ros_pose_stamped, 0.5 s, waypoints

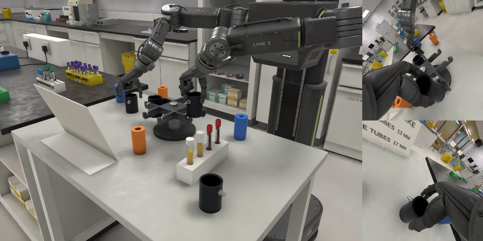R 555 -361 867, -1 0 -100, 83 -56 -1, 65, tips 13 0 105, 20 78 106, 5 78 105, -8 33 55, -18 33 50. L 532 -14 946, 0 0 -100, -11 99 0, 46, tips 13 -8 105, 20 -67 106, 5 -67 105, -9 -35 47, -18 -35 43. Base. Camera 1102 586 1241, -59 -69 -41, -75 66 -1
right_pose: {position: {x: 0.5548, y: -0.3609, z: 0.8666}, orientation: {x: -0.882, y: -0.471, z: 0.002, w: 0.003}}
right_gripper: {position: 0.0653}
right_thumb: {thumb_x: 0.0126, thumb_y: 0.0003, thumb_z: 0.1046}
right_index: {index_x: 0.0198, index_y: 0.0782, index_z: 0.1056}
right_middle: {middle_x: 0.0053, middle_y: 0.0782, middle_z: 0.1055}
right_ring: {ring_x: -0.0079, ring_y: 0.0335, ring_z: 0.0551}
right_little: {little_x: -0.0179, little_y: 0.0328, little_z: 0.0499}
left_pose: {position: {x: 0.5318, y: -0.0142, z: 0.9457}, orientation: {x: 0.053, y: -0.999, z: 0.001, w: 0.002}}
left_gripper: {position: 0.0463}
left_thumb: {thumb_x: 0.0128, thumb_y: -0.0085, thumb_z: 0.1046}
left_index: {index_x: 0.0198, index_y: -0.0675, index_z: 0.1055}
left_middle: {middle_x: 0.0052, middle_y: -0.0672, middle_z: 0.1052}
left_ring: {ring_x: -0.0088, ring_y: -0.0352, ring_z: 0.0470}
left_little: {little_x: -0.0183, little_y: -0.0349, little_z: 0.0425}
base: {forward: 0.0000, left: 0.0000, turn_left: 0.000}

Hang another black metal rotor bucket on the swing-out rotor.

right_pose: {position: {x: 0.5547, y: -0.3613, z: 0.8582}, orientation: {x: -0.882, y: -0.471, z: 0.001, w: 0.003}}
right_gripper: {position: 0.0657}
right_thumb: {thumb_x: 0.0126, thumb_y: 0.0011, thumb_z: 0.1046}
right_index: {index_x: 0.0202, index_y: 0.0784, index_z: 0.1056}
right_middle: {middle_x: 0.0057, middle_y: 0.0779, middle_z: 0.1055}
right_ring: {ring_x: -0.0080, ring_y: 0.0335, ring_z: 0.0550}
right_little: {little_x: -0.0177, little_y: 0.0328, little_z: 0.0499}
left_pose: {position: {x: 0.5317, y: -0.0134, z: 0.9034}, orientation: {x: 0.053, y: -0.999, z: 0.001, w: 0.001}}
left_gripper: {position: 0.0317}
left_thumb: {thumb_x: 0.0136, thumb_y: -0.0192, thumb_z: 0.1039}
left_index: {index_x: 0.0192, index_y: -0.0623, index_z: 0.1048}
left_middle: {middle_x: 0.0052, middle_y: -0.0617, middle_z: 0.1042}
left_ring: {ring_x: -0.0089, ring_y: -0.0353, ring_z: 0.0468}
left_little: {little_x: -0.0180, little_y: -0.0349, little_z: 0.0424}
base: {forward: 0.0000, left: -0.0001, turn_left: 0.000}
